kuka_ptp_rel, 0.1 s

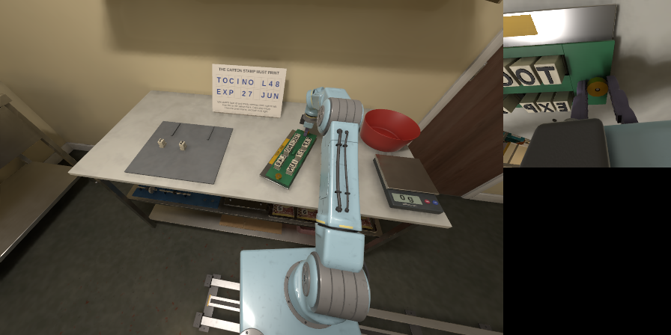R joints 11 59 2 58 -21 73 -96, 724 -122 843, 1 1 -100, 91 -41 0, 27. Torso joints 468. Base. Camera 16 182 1449, 63 -2 -78, -4 -100 0

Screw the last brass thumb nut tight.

PTP_REL {A1 -1.35, A2 0.39, A3 -2.58, A4 -0.74, A5 2.27, A6 0.60, A7 10.62}
GRIP(20.6)
